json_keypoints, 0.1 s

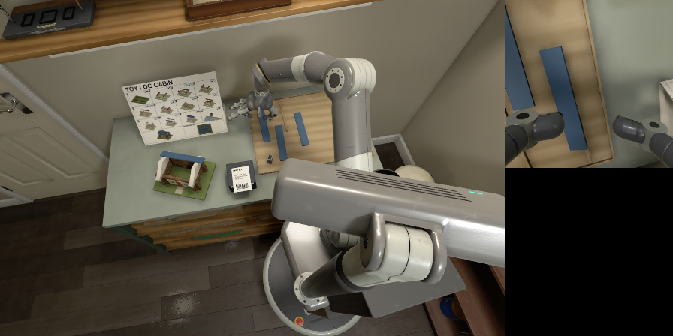R 681 108 121, 5 14 -99, 37 92 14, 46, tips 0 -36 158, 30 125 157, 0 34 160, -30 124 158. Base. Camera -70 266 1137, 45 -6 -89, -27 -96 -7
{"arm": {"points": [675.0, 91.6, 239.8, 668.7, 77.6, 116.3, 692.8, 138.2, 125.8], "thumb": [0.0, -35.7, 158.2], "index": [30.3, 124.5, 156.9], "middle": [0.0, 33.6, 160.2], "ring": [-30.3, 123.7, 158.0]}, "base": [0.0, 0.0, 0.000]}

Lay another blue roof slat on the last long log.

{"arm": {"points": [694.0, 45.2, 209.6, 692.5, 39.1, 85.4, 704.8, 101.6, 99.2], "thumb": [0.0, -35.2, 158.1], "index": [30.3, 124.6, 156.8], "middle": [0.0, 33.3, 160.5], "ring": [-30.3, 125.6, 156.1]}}
